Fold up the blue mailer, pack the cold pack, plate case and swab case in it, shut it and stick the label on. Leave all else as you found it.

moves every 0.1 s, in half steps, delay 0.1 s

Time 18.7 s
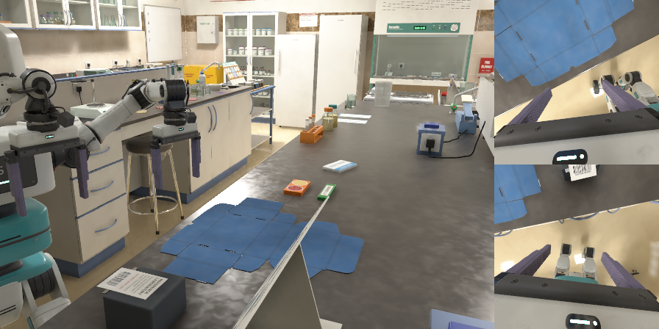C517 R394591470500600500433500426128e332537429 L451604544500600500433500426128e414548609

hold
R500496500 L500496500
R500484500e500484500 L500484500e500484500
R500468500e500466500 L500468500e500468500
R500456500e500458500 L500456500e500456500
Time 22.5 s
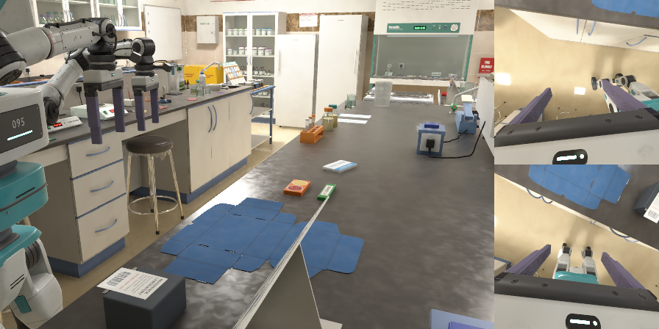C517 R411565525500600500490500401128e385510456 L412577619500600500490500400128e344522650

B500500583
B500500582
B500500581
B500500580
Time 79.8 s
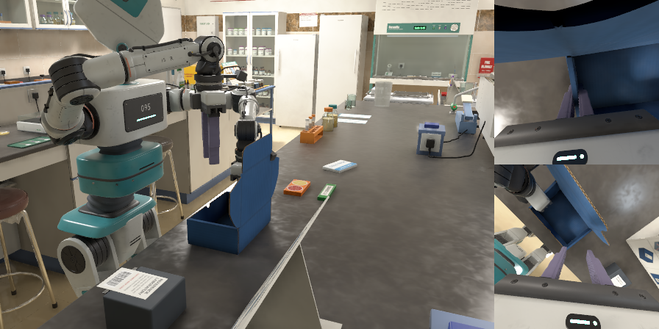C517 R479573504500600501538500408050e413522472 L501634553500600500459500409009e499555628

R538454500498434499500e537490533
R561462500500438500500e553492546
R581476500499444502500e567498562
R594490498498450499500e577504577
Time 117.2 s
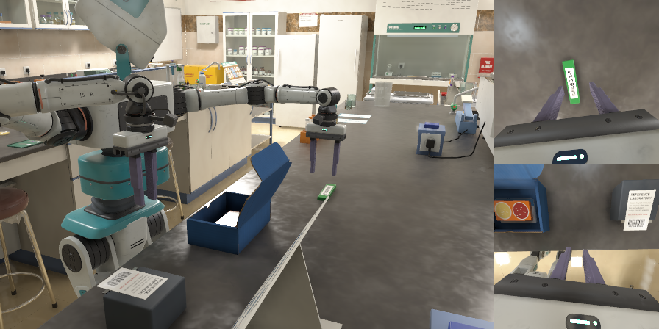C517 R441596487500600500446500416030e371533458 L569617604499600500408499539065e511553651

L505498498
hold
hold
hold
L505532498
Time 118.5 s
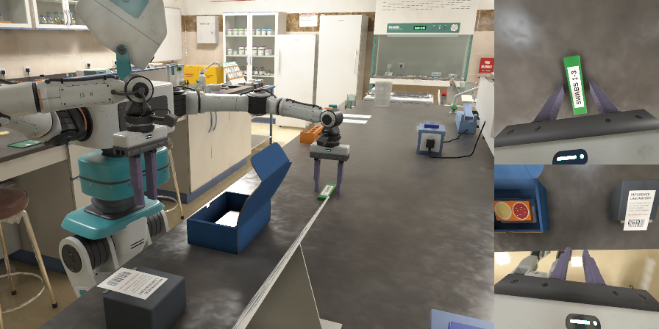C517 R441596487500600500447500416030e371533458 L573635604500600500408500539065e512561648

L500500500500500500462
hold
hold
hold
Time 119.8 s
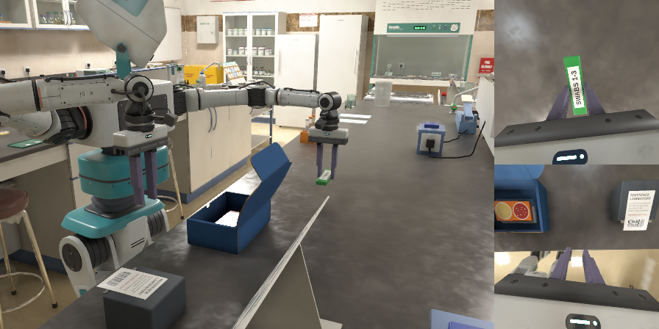C517 R441595487500600500447500416030e371532458 L571620604500600500408501539035e512553650

hold
hold
hold
L458494489
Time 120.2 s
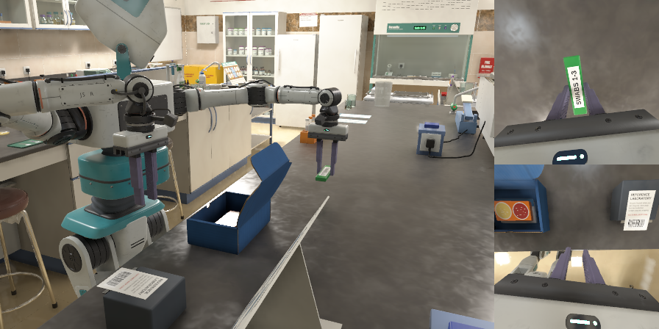C517 R441596487500600500447500416030e371532458 L571617604500600500408500539035e512553650

L416490478500502500500
L401486477
L401488477
L402490475
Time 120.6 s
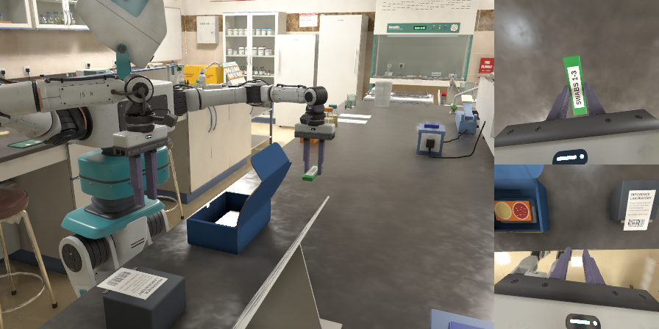C517 R441596487500600500446500416030e371532458 L557615600501600500408501539035e509553658

L400488475e490490524
L399488476
L401488473501502503500
L406490464
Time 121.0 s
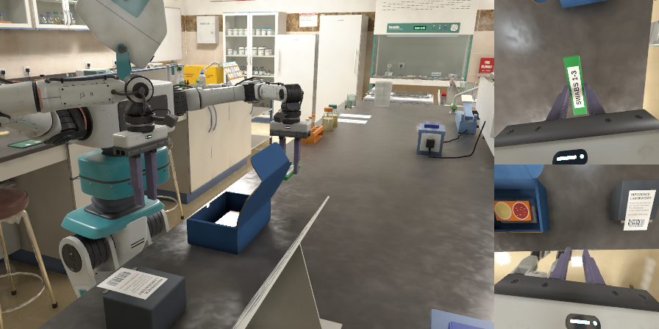C517 R441596487500600500446500416030e371532458 L535613595501600500408501540035e507552664

L412490453
L422492438
L433496426e519486438
L445498416e520486420
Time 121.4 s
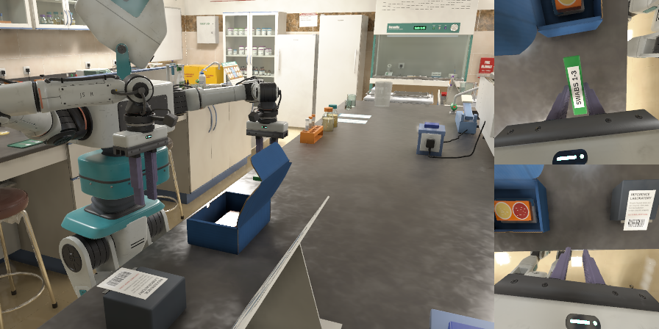C517 R441596487500600500446500416030e371532458 L516610585500600501408500540035e509550659

L455498410e516486414
L459500406
L461502407
L461500407
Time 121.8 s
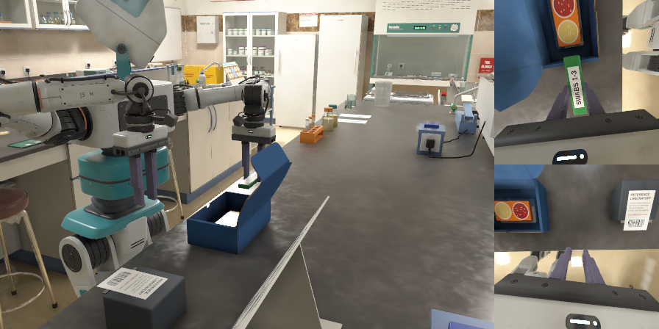C517 R441596487500600500446500416030e371533458 L506610565500600501408499540035e513547639

L460500409
L460502409e486492411
L460508409
L463526415
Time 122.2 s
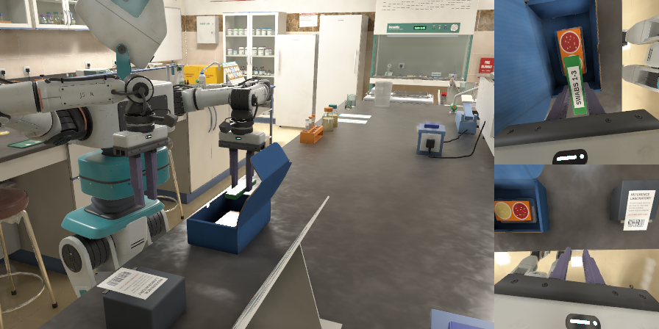C517 R441596487500600500446500416030e371533458 L497611545500600501408499540035e511547618

L469546430
L481558454
L491558479
L499546493
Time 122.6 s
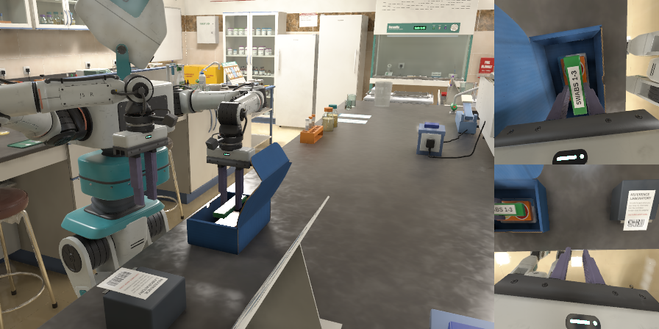C517 R441596486500600500446500416030e371533458 L490619530500600501408499540035e507551602

L501528498
L500514500
hold
L501502503
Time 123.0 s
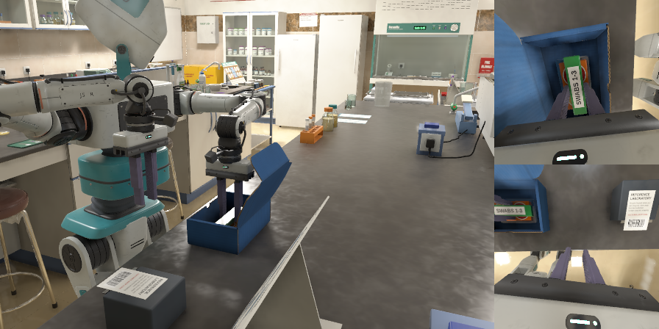C517 R441596487500600500447500416030e371533458 L490626529500600500408500540035e507555602

hold
L501502503500500500516
hold
hold
hold
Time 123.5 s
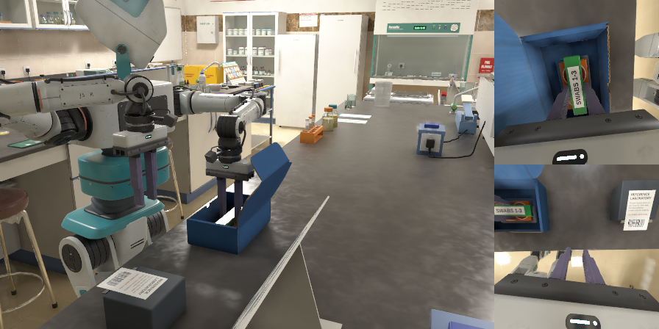C517 R441596487500600500446500416030e371533458 L490626529500600500408500540038e507555602

R505500498500500500470 L500492500500496500500
R530502491500498500500 L494456506500476500500e500470504
R559504483500496500500 L493420514500454500460e501450512
R569504480500494500500 L508416531500440500460e506450531
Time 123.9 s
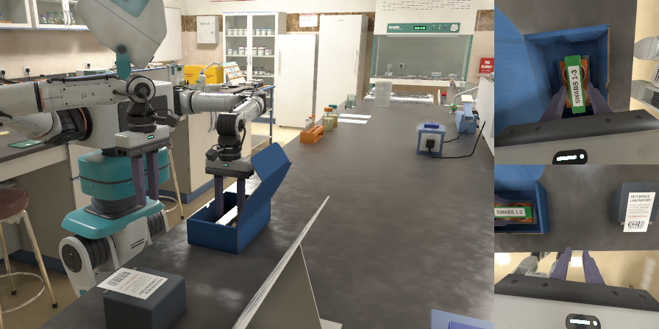C517 R442596486500600500447500415030e373532458 L490625529500600500407500537051e507552602

R572504479500494500500 L531430548500436500460
R572506479498494499500 L553450562500438500460
R572506479498494499500 L565468570501442503500
R572504479498494499500 L568480572501446503500
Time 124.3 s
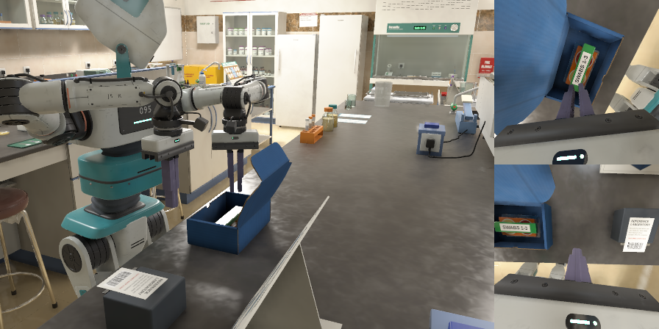C517 R457597482499600501450500413000e387531460 L494608537501600500400501493011e509544613

R570504478499494497500e558498519 L571482571502448501500
R570504478499496497500 L569480570503448499500
R572504479498496499500 L571480571501446498500e501490566
R571504481498494499500 L576482562500444500500e498490560
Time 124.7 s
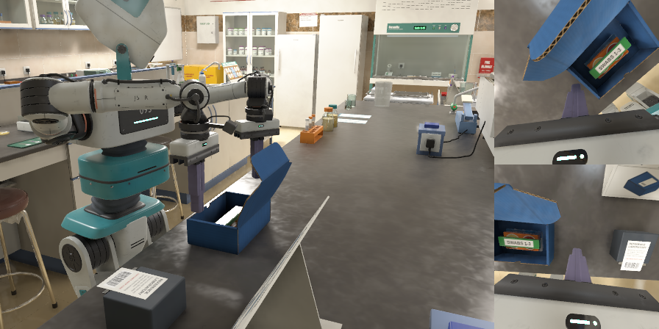C517 R475598477500600500454500411000e401532465 L511602555500600500414500448000e512543630

R573502482499494497500 L583484548500440500500
R573500482499494497500 L588488513502438501500
R567502484498494499500 L585494481502442501500
R543502491 L551500480501466498500
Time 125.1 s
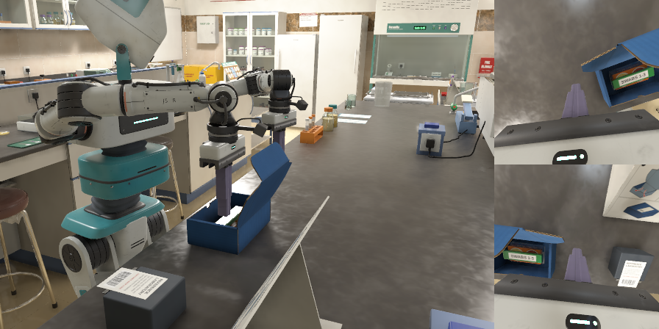C517 R488598473500600501458500409000e416535472 L526599565500600499441499419000e512542637

L516500491
L499498497499500497500
hold
hold
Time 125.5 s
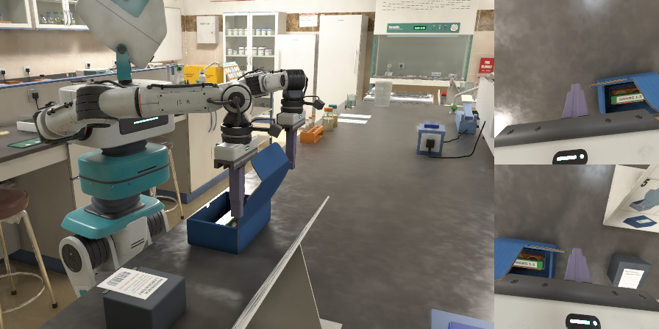C517 R496599472500600500460500408000e421536476 L535599562500600500459500409000e512542633

hold
R505500512 L494500486
R508500523 L487500473
R510502523 L487502473
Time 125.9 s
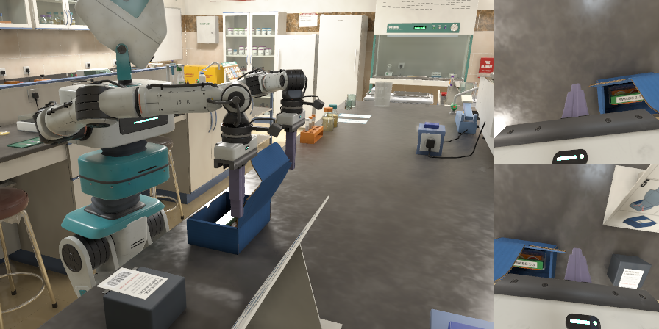C517 R496598472500600500460500408000e421536477 L535599562500600500459500409000e512542632

R507500517 L491500482
R496496516 L486494493
R486490518e486484493 L478490500
R479488527e481480490 L467486498
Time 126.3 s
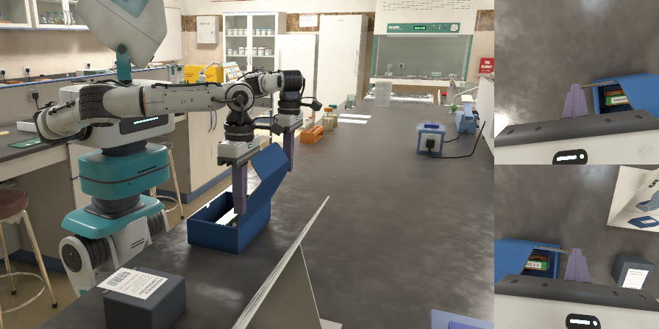C517 R497598476500600499459499409000e422536477 L532599557500600501460501409000e512541628

R477486535503500499500 L460484495
R477484544508500497500 L452484488494502503500e497488510
R478484554514498496500 L445484480487502507500
R489488560516498495500 L448488470485500508500
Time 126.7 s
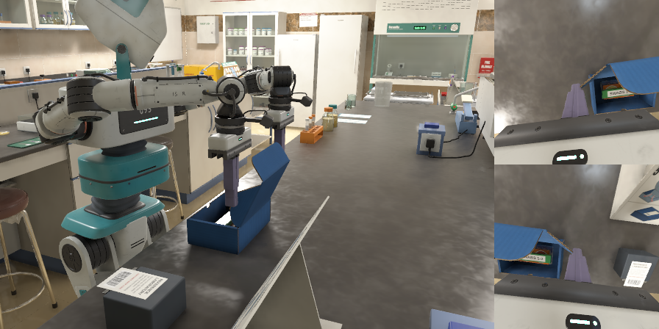C517 R492595482501600501459501409000e417532474 L525595557500600499460499409000e511539631

R500494561517498493500 L453494461484500509500
R510500557520500492500 L463500455484502509500
R519504551520500492500e502508496 L475504453482502509500
R525506543519500494500 L484504453482500509500
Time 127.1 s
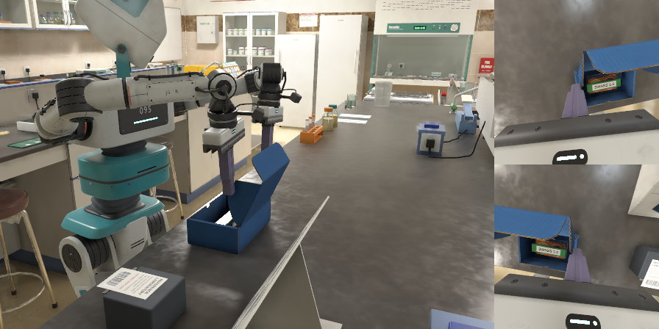C517 R491593494506599512460514409000e414533472 L515593550495599488460486410000e511540632

R524506531517502493500 L493506462484498509500
R509504500516510495500 L506504494485490510500
R490500468517518498500 L519500528487482511500
R480500451516520499500 L523500546489480512500
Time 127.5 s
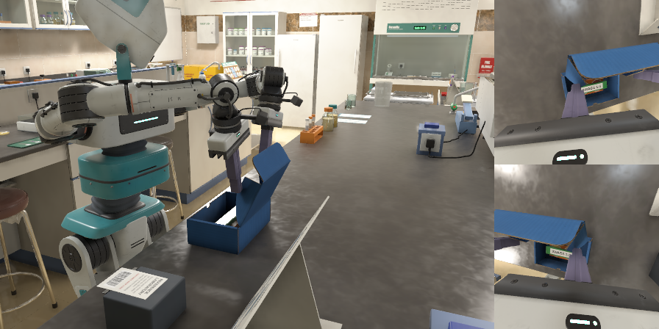C517 R495594501510597524459526412000e414535471 L513594543489597477462474411000e512544633

R484500449516520499500 L529500544489480512500
R509502448520512497500 L547502527485488512500e495518552
R533502450522504493500 L561502509481496510500e497520532
R528504468514500496500 L544504503487500507500e499516515
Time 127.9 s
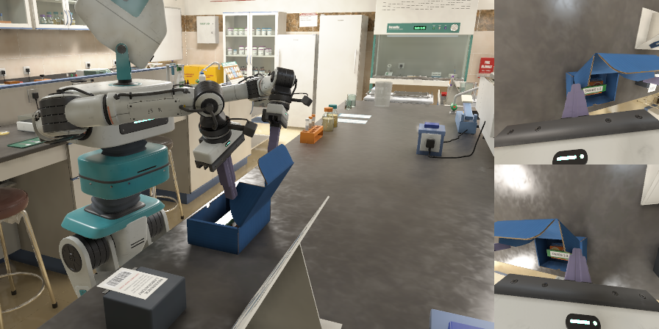C517 R493594489516592536448539424000e408540465 L520594552484592464479461410000e512548647

R512502490504500497500 L515502501e499506506
R500498500
L498498499
R501500498
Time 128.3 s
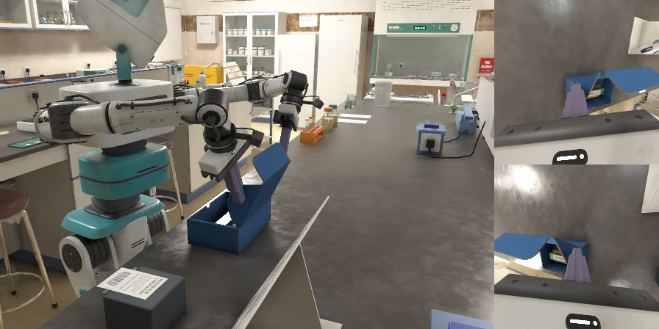C517 R497594485518589542449545427000e410543466 L526594552481589459480455413000e512550648

hold
R504500502501500503500 L502500496
R521500507503500508500 L507500479503500508500
R541502513506500514500 L515502458506500514500
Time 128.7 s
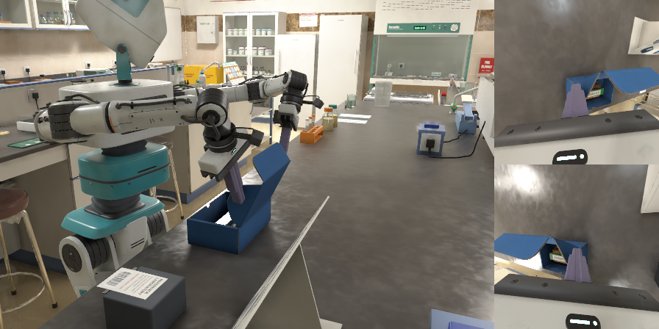C517 R497594485518589542448545427000e411543467 L526594552482589459480456413000e512550648

R540504519505500512500 L513502455507500513500
R525502525502500505500 L498500465
R511498526 L487498473
R509498525 L489498478
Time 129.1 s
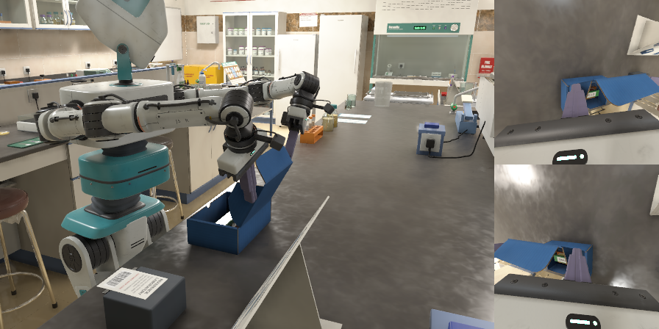C517 R504594488511589545445543428000e424544477 L528594543474589463483458411000e513549635

R503498520497500492500 L489498487497498494500
R489494521495500484500e438484451 L479496498491500484500
R475492525492498476500e416480440 L467492503487502477500
R470494527492498473500 L462494507485502476500
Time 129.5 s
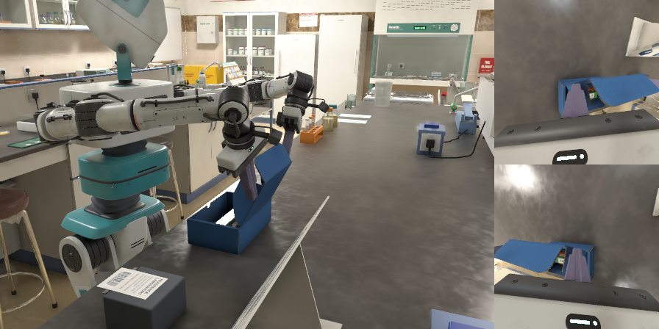C517 R504594491516590541446543427000e419542472 L526594542480590461482457412000e513549637

R471496525492498473500 L462496507485502476500e492496559
R471500525492498473500 L462498507485502476500e489492555
R470502527492496476500 L462502507488502476500e489494546
R468506526492496476500 L460504508488502476500e490502540
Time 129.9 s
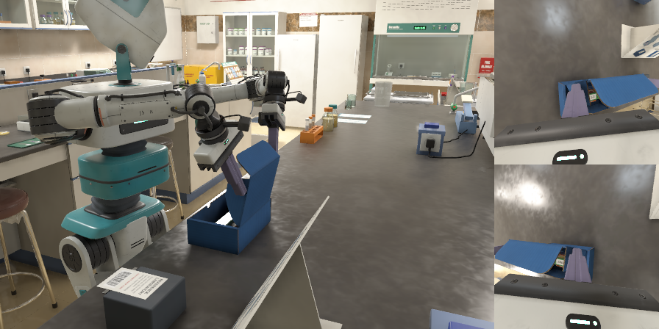C517 R497593494534588533455546423000e400540462 L519593545498588452473454416000e511547650

R470508527491496475500 L462506507487504477500
R471512525491498475500 L462510507487504477500
R461520531498496487500 L453518512
R444534538508496511500 L435532520502504513500
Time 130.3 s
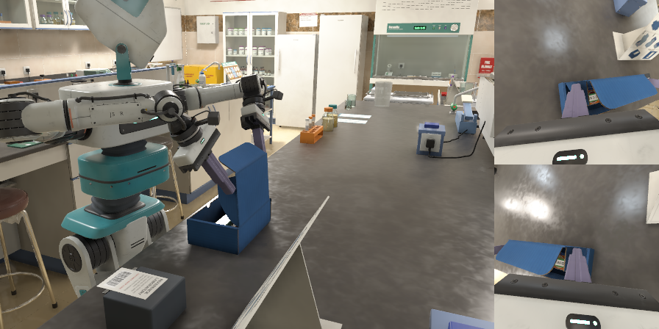C517 R492593496549583526464547419000e385541457 L514593547513583446465453419000e509548659

R446538537513496523500 L437538517509504525500
R473528526509496516500 L463528505
L487514495503502508500
R501508512503498504500 L494508494
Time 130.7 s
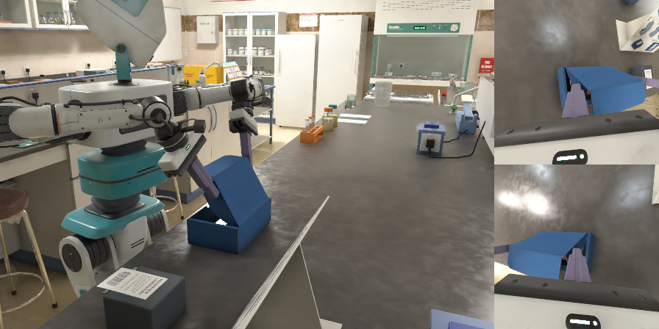C517 R481598501545585529462547421000e380543456 L503598552509585447467453418000e508550661

hold
hold
R486526518507498508500 L479526500502504510500
R471546525510498515500 L464546508507504517500
